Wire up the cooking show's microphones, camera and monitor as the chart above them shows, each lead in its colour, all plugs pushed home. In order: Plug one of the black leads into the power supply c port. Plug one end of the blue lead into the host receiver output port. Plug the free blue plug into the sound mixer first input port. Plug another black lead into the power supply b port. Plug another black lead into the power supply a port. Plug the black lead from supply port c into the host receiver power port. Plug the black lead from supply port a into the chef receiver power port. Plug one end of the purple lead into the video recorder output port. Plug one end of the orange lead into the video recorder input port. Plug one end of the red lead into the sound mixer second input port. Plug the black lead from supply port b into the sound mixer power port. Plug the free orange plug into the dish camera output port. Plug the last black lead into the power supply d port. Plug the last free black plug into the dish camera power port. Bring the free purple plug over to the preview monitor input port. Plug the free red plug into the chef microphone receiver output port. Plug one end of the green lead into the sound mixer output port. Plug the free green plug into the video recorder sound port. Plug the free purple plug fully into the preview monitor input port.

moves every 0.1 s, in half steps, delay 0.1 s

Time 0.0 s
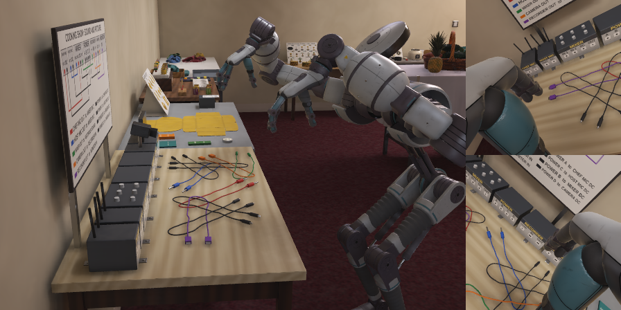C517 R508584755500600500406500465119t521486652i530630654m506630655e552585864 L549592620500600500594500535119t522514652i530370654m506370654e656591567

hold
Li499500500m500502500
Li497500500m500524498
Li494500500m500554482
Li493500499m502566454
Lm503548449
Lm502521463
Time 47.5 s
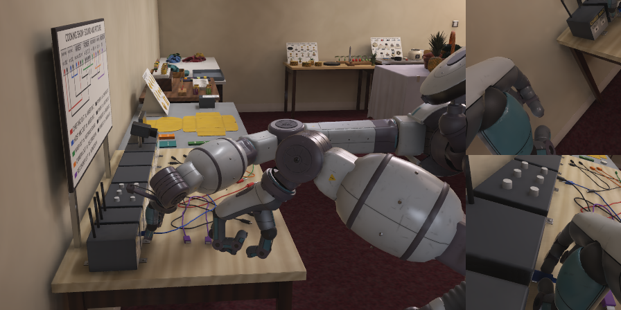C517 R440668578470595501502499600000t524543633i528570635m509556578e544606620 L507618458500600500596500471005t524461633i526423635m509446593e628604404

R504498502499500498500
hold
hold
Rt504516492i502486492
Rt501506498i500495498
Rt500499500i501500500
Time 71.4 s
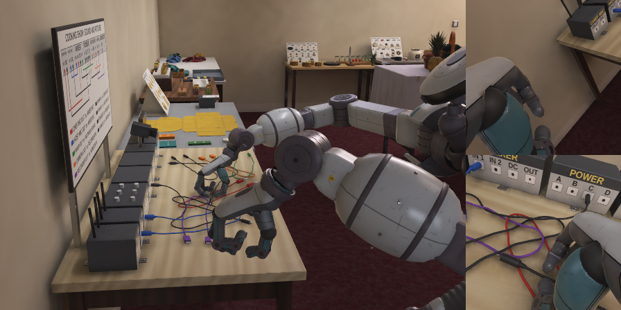C517 R483677671502594466400500494002t525542632i527575634m509554592e614606729 L507618458500600500596500471005t524461633i526423635m509446593e628604404

Rt499496502
R500506500t499495502
Rt500498502i500501501
Rt500503501i501497500
Rt500504501i501496500
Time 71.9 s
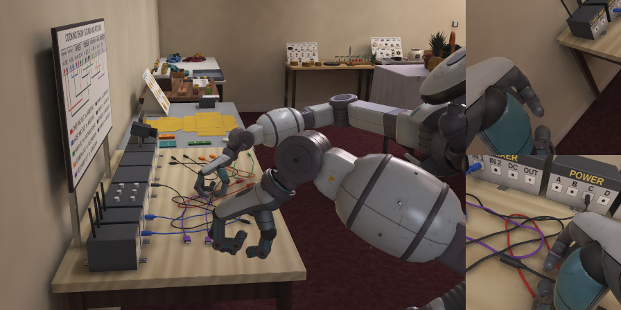C517 R483676671502594466400500495004t524541632i526577635m508554592e614606729 L507618458500600500596500471005t524461633i526423635m509446593e628604404

Ri500495500
Rt499503500i500495500
Ri500495500
Rt499502500i500495500
Rt500503501i501495500
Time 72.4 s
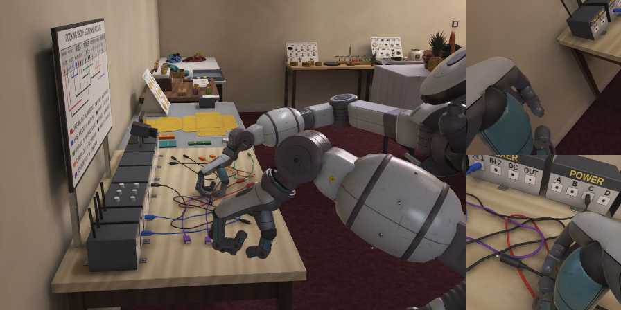C517 R483676671502594466400500495000t524545632i527570635m508554592e614606729 L507618458500600500596500471005t524461633i526423635m509446593e628604404

Ri501495500
Rt500503501i501495500
Rt500504500i501495499
Rt499500500i500498499
R500508500t500508496i501491495m500500498
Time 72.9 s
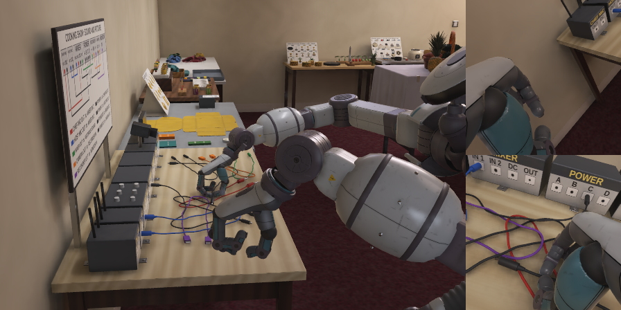C517 R483676672502594466400500495000t525547633i528566636m508554592e614606729 L507618458500600500596500471005t524461633i526423635m509446593e628604404

Rt502515492i503484490m500499496
Rt502520489i504481487
R498498511i504482488m500500496
R494488526t502519490m500500496
R487484547500502500500m500500496
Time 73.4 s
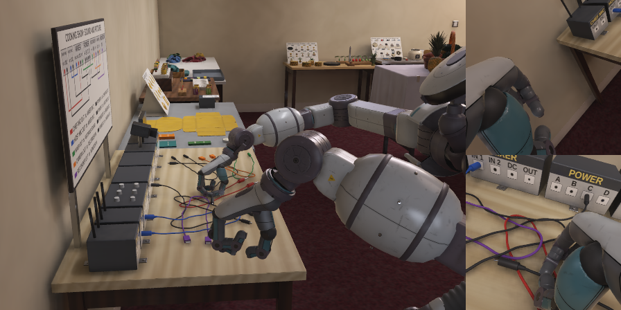C517 R483676673502594466400500494000t525550632i528563634m509553587e614606729 L507618458500600500596500471005t524461633i526423635m509446593e628604404

R480486561t502514493i503486491m500500496
R477494564t501510495i502489493m500500496
R476502552t501508496i502491495m500500496
R478506541t501510495i502489493m500500496
R481506531t501513494i501487492m500501498e488524494
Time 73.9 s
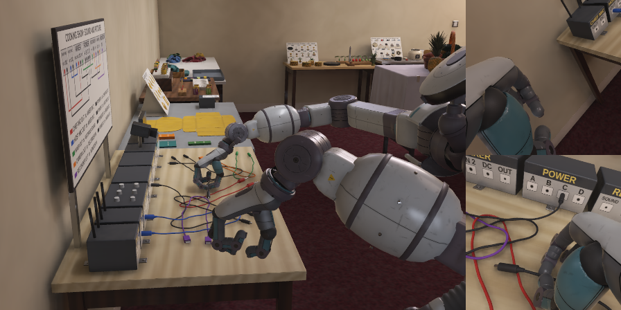C517 R478674687502594466400500495000t526549632i530563635m509553581e614606729 L507618458500600500596500471005t524461633i526423635m509446593e628604404

R483502515501498502500t501514493i501486491m500502498e490544493
R487502502t501513494i502487492e494556492
R492500503t501511495i502489493m500502499e497558492
R499506516500502500500t501508496i502491494e504558495
R502506520e506554495
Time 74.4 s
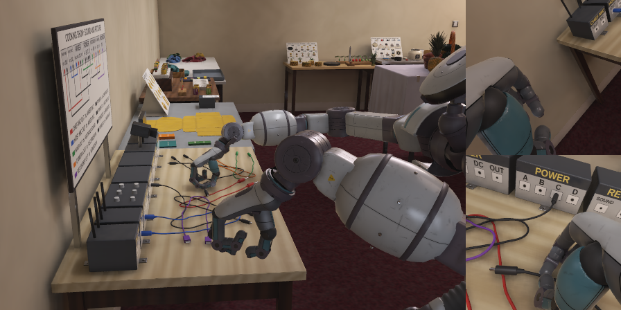C517 R474675690502594466400500494000t524549633i528564635m509556578e612617727 L507618458500600500596500471005t524461633i526423635m509446593e628604404

R501504514e503544493
Re500532493
Re497528492
R498502501e497526492
R500502503e498522494
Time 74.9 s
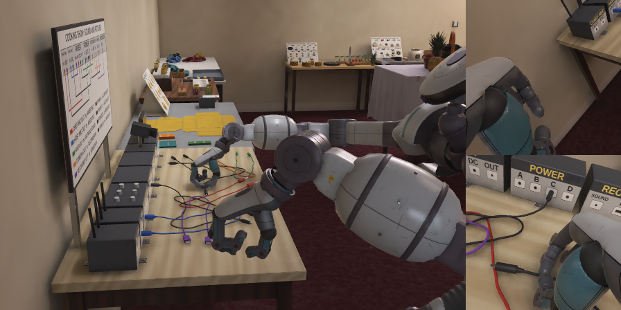C517 R474675693501594466400500495000t525549633i530564635m509556578e613628725 L507618458500600500596500471005t524461633i526423635m509446593e628604404

R500502503500502497500
hold
R500498500500500500500
hold
hold
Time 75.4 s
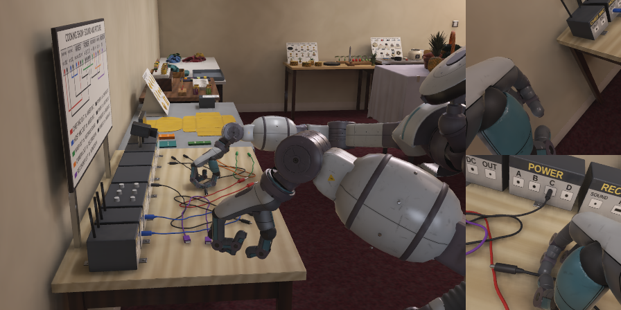C517 R474675693502594466400500495000t525549633i530563635m509556578e612630725 L507618458500600500596500471005t524461633i526423635m509446593e628604404

hold
R501502504500506500500
R499502508500514500500
R499500513500520500500
R498500514500522500500
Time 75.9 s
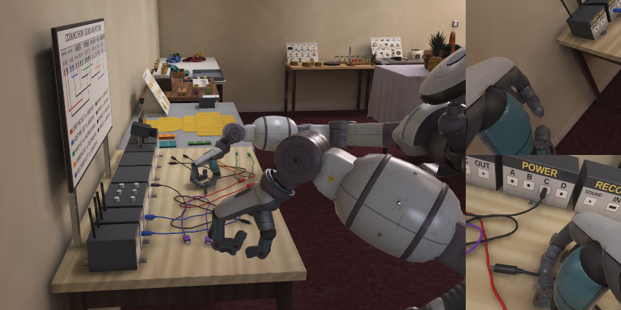C517 R474676694500594466400500502000t525549633i530564635m509556578e613630725 L507618458500600500596500471005t524461633i526423635m509446593e628604404

R497502517501524502500
R496502515501526502500
R498500514500526500500
R498500514500524500500t500510496i500490494
R497500517501524502500t500512494i500488492
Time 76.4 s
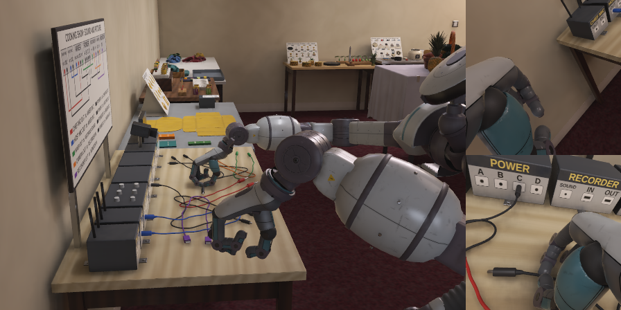C517 R473676698492594467403501524000t525549633i530564635m509556578e616628727 L507618458500600500596500471005t524461633i526423635m509446593e628604404

R497502517501522502500t500509496i500491494
R498500511500518500500
R499500506500514500500
R498500504
hold
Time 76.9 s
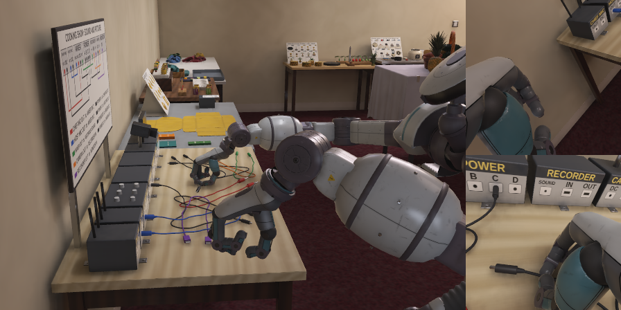C517 R472676701487594468408500539000t524549633i528564635m509556578e618627728 L507618458500600500596500471005t524461633i526423635m509446593e628604404

hold
hold
hold
Rt501506497i502494496m500499502
Rt500495501i499506499m500499506
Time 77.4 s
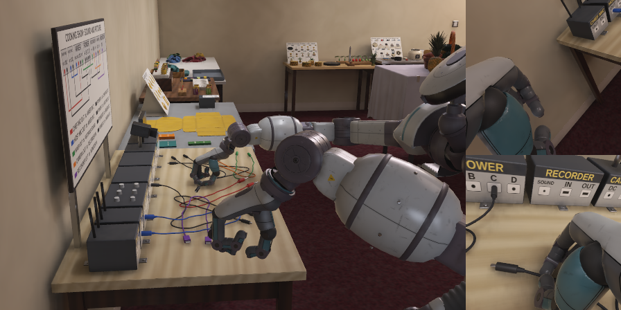C517 R472676701486594469408500539000t524549633i528564635m509556578e618627728 L507618458500600500596500471005t524461633i526423635m509446593e628604404

Rt500485500i498518500m500500509
Rt499480501i496523500m500499512
Rt500480501i497519500m500499509
Rt500487501i499509500
Rt500492500
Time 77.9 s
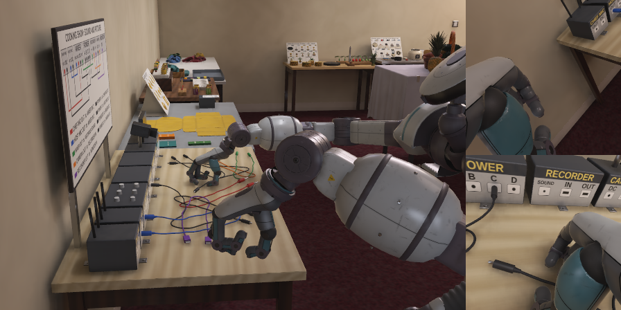C517 R472676701486594468408500539022t524529633i525588635m509554592e618627728 L507618458500600500596500471005t524461633i526423635m509446593e628604404

hold
R500494500t500497501i500498500
R500478500t501506500i501492498m500500497
R498458501500496500500t501514497i502487495m500499496
R497446502500490500500t501515496i502489496
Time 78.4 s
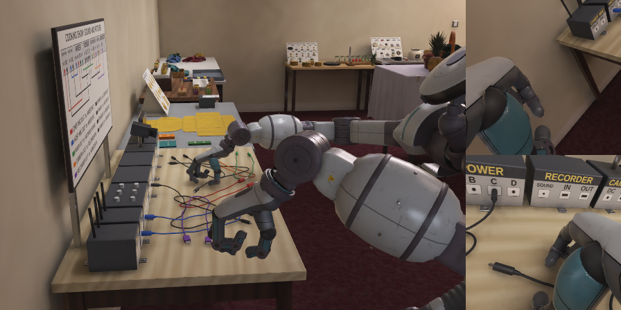C517 R472673702487594469408500539022t525526634i526584634m509554591e618627728 L507618458500600500596500471005t524461633i526423635m509446593e628604404

R494448502500484500500t499498500i498508502m500500503
R492458503500480500500i498512504
R491470504500482500500
R494478505500486500500
R496486501500492500500
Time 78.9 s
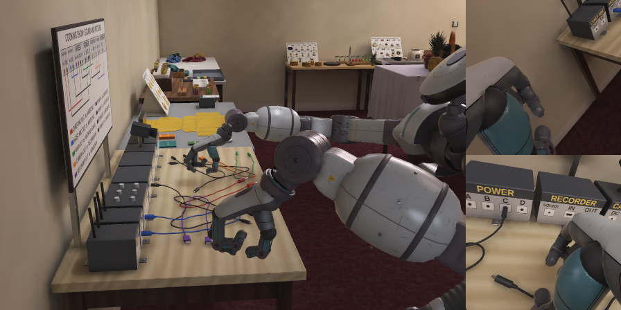C517 R471662702491594467403500526023t524528633i525589635m509554593e615625727 L507618458500600500596500471005t524461633i526423635m509446593e628604404

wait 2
R500500500
hold
Rt500503500i500497500
Rt500505500i500495500
hold
Ri500496500
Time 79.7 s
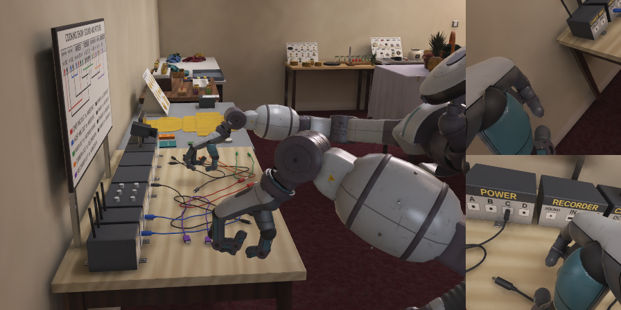C517 R471661702492594467403499523020t524530633i525586635m509554593e614625727 L507618458500600500596500471005t524461633i526423635m509446593e628604404

Ri500497500
Rt500501500
Rt500499500
Rt501503499i501496498m500500498
Rt500501500i500499500m500501500
Ri500499500m500501500
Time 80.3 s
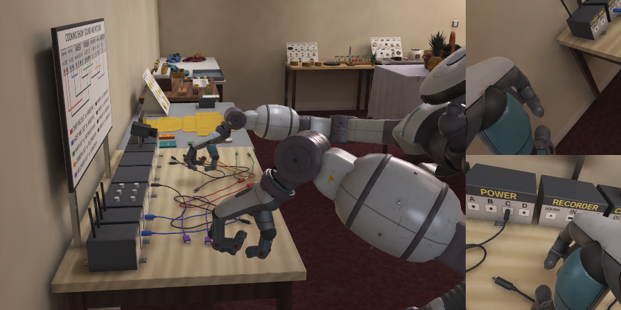C517 R471661702492594467403499523014t524533633i526581635m509554593e614625727 L507618458500600500596500471005t524461633i526423635m509446593e628604404

Rt500500501i500502501m500500501
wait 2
R497510485499504498500
R495522469499508498500
R490536453500510500500
R488538449500512500500
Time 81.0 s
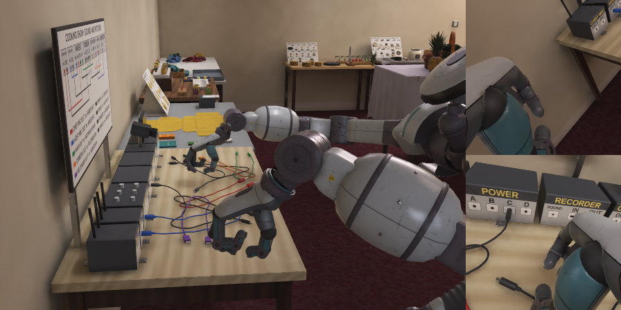C517 R470663699491594467403500526013t524534633i526581635m509554593e613626726 L507618458500600500596500471005t524461633i526423635m509446593e628604404

R489540451500512500500
R492536461500510500500
R496536474500508500500
R498532487
R499530496
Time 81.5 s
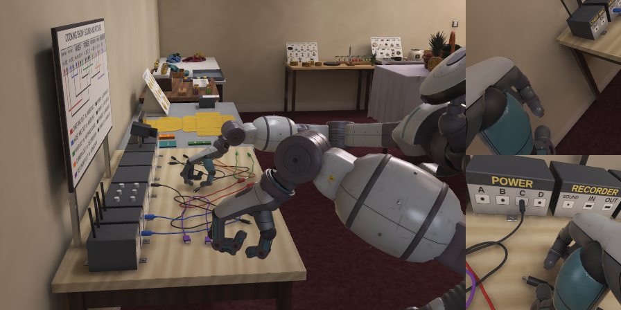C517 R467673689489594467406501535013t524534633i526582635m509554593e611630724 L507618458500600500596500471005t524461633i526423635m509446593e628604404

R500524500
R500514500
hold
Ri499500501
Rt499500501
Rt499501501i500499501
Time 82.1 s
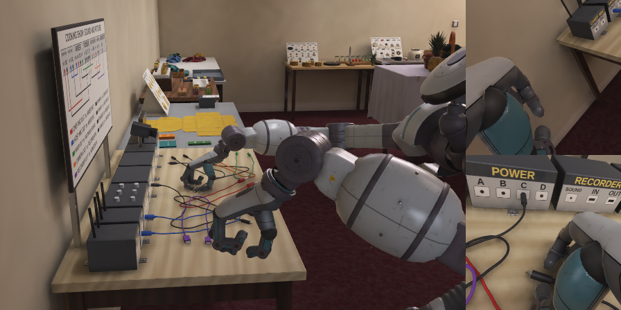C517 R467676688488594468406500535012t525535633i526581635m509554593e611632723 L507618458500600500596500471005t524461633i526423635m509446593e628604404

Rt499505501i500496501
Ri500495500
Ri500495500
Ri501495500
Ri500495500
Rt499501500i500495500
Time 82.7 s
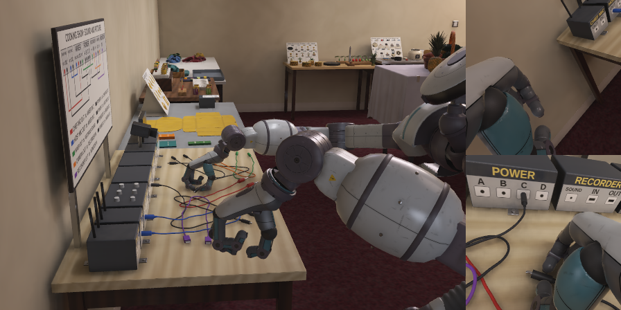C517 R468676688488594468407501536005t525539633i527574635m509554593e611632723 L507618458500600500596500471005t524461633i526423635m509446593e628604404

Rt499503500i500495500
Ri500495500
Rt499504501i500495500
Rt500502499i501497498m500500499
Rt501510496i502491494m500500496
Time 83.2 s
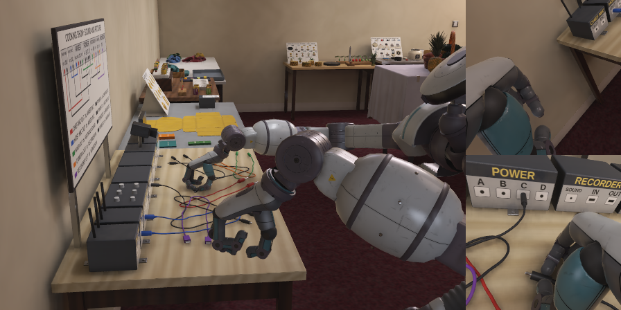C517 R467676688488594468407500536000t525541633i527569636m509554593e611632723 L507618458500600500596500471005t524461633i526423635m509446593e628604404

Rt502517492i504485490
Rt502518492i503484490m500500496
Rt502519491i504483490m500500496
R498502501m500500496
R498492501m500500496
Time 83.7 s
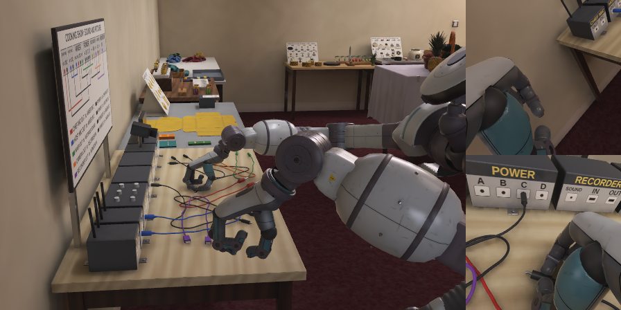C517 R468676688488594468407500536000t525543632i528568634m509555587e611632723 L507618458500600500596500471005t524461633i526423635m509446593e628604404

R500478500m500500496
R500464500t502517492i504484490m500500496
R500454500t501513494i503487493m500500496
R500454500t501509496i502491495m500500496
R500470500t501508497i502492496m500501497
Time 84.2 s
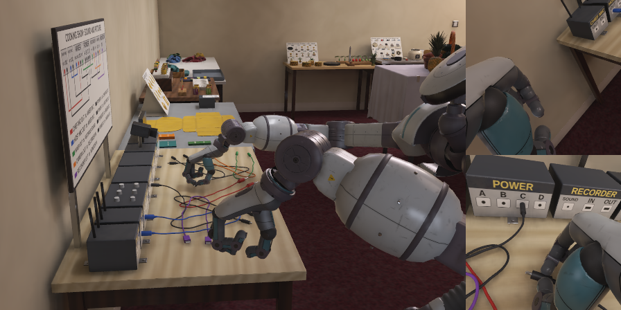C517 R467669688488594468406500535000t525543632i528568635m509555580e610630724 L507618458500600500596500471005t524461633i526423635m509446593e628604404

R500488500
hold
hold
hold
hold
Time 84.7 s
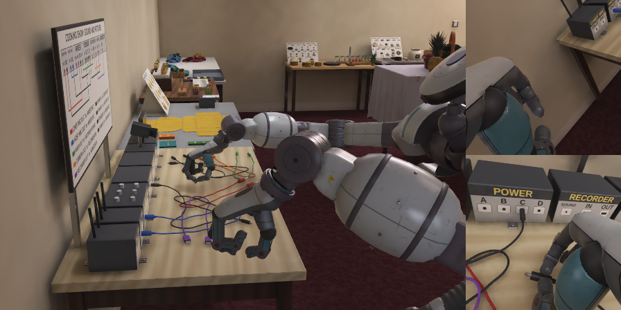C517 R467666688488594468406501535000t525543633i529568635m509556578e610629724 L507618458500600500596500471005t524461633i526423635m509446593e628604404

R496478498501506502500
R493456493501514504500
R488434487501524509500i501491495
R484430482504530509500t502509496
R480438480505534511500t502511495i501489494
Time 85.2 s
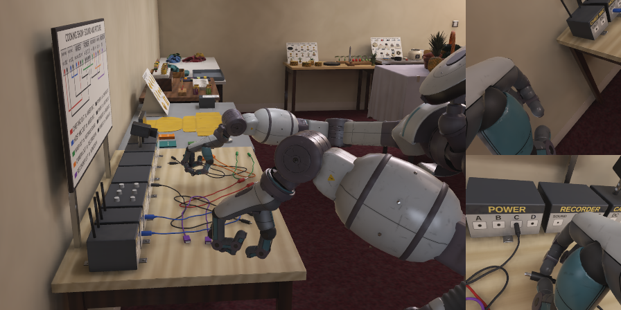C517 R465657687481593470412497547000t525543633i528568635m509556578e609628724 L507618458500600500596500471005t524461633i526423635m509446593e628604404

R479456478505536511500t502513494i502488493e471498484
R478476476507536510500t502515492i502486491
R476486478508536511500t502517491i502484490
R477496475508536511500t503519489i500482488
R478500476510538510500
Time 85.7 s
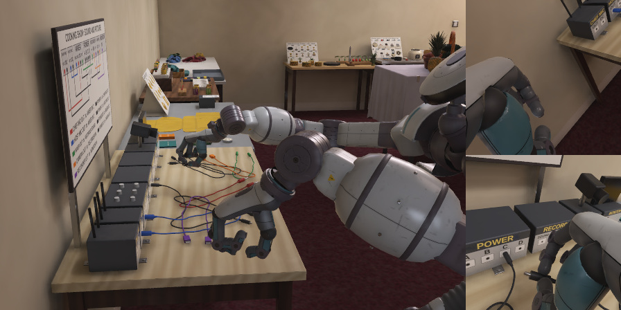C517 R459648682464592483431486571000t525543633i531568635m509556578e601628719 L507618458500600500596500471005t524461633i526423635m509446593e628604404

R477502475510538507500
R477502475510536507500
R477506475510536507500
R477508475513538508500e440504445
R474520472512538506500e436482445
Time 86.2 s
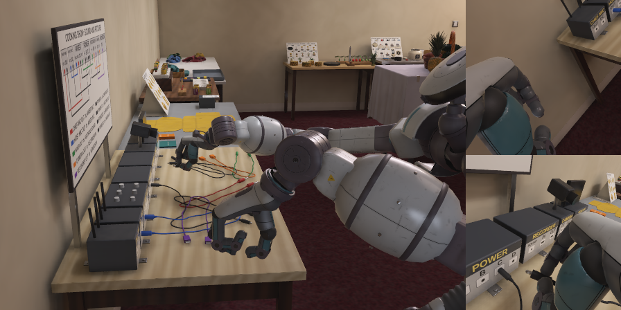C517 R453648677455589503459476588000t525543632i527568635m509556578e589633708 L507618458500600500596500471005t524461633i526423635m509446593e628604404

R474532474514536505500e435462448
R476548478512534503500e440462447
R480556482511530505500e448472449
R485550486508522501500e461482457
R490536490506514501500e469482468
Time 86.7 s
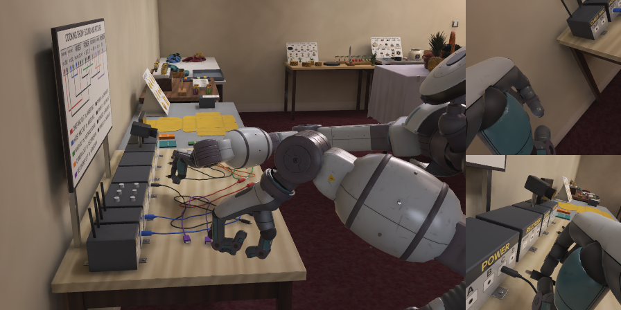C517 R447659673455586525487466593000t525543632i527568635m509556578e574627695 L507618458500600500596500471005t524461633i526423635m509446593e628604404

R495518494503508500500
Rt503517491i503484490
Rt503513494i503487493m500501499
Rt502509496i502491495m500501498
Rt501508496i498492495m500500499
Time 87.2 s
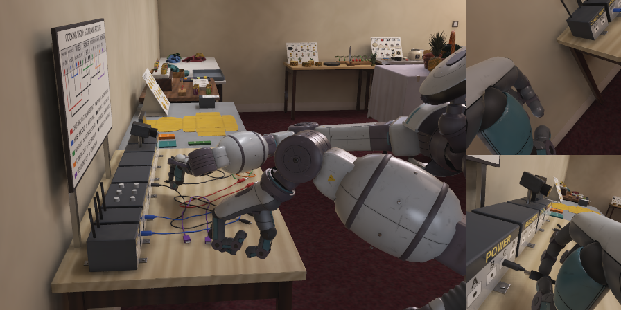C517 R446662672457585529492464593000t525543633i533568636m509556578e570624691 L507618458500600500596500471005t524461633i526423635m509446593e628604404

Ri496492495m500500501
hold
hold
hold
hold
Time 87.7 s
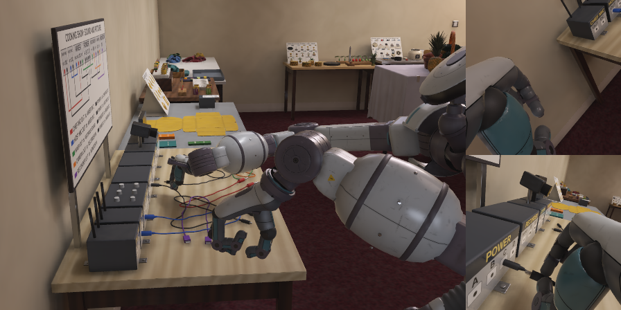C517 R446662672457585529492464593000t525543633i527568636m509556578e570625691 L507618458500600500596500471005t524461633i526423635m509446593e628604404

hold
hold
hold
R487506499500504493500e484486482
R473514497501506487500e466474460
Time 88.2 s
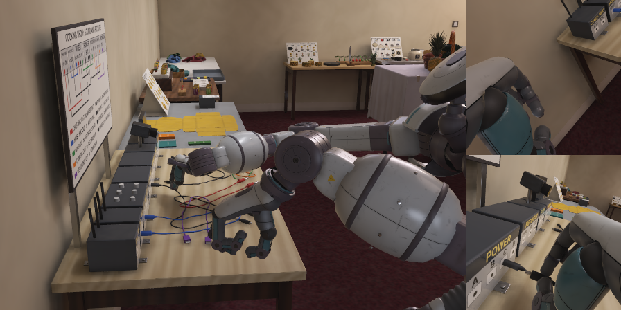C517 R446662672457585529492464593000t525543633i527568636m509556578e570625691 L507618458500600500596500471005t524461633i526423635m509446593e628604404

R464516494501508482500t502509496e457466445
R462518495501510482500t502511495i502490494e457468437
R463516497502508486500t502513494i502488493e461470439
R469514498501504492500t502515493i503486491e469476451
R482506499t503517491i504484489e487486475
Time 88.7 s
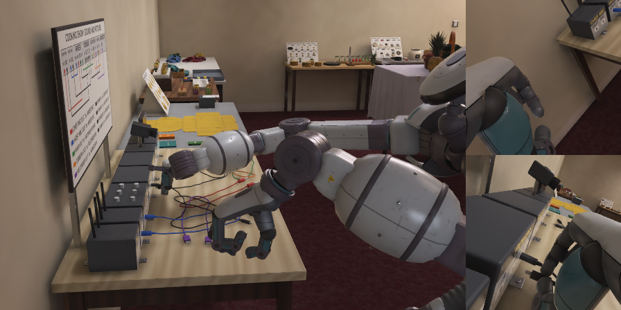C517 R438667671472590533493464593000t525543633i527568636m509556578e560617677 L507618458500600500596500471005t524461633i526423635m509446593e628604404

Rt503519490i504482488e494494492
Rt503517491i504484489
Rt502513494i503487492m500500499
Rt502509496i502491495
Rt501507496i501492495
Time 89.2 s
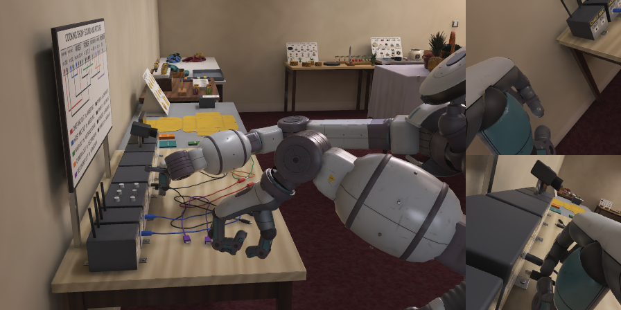C517 R436668671472590533493464593000t526544633i529568636m509556578e558615674 L507618458500600500596500471005t524461633i526423635m509446593e628604404

R493500497
R488498497501500502500m500500501e492488486
R488498497e492484486
R492496499e493484490
R496500501t502508497e495488494
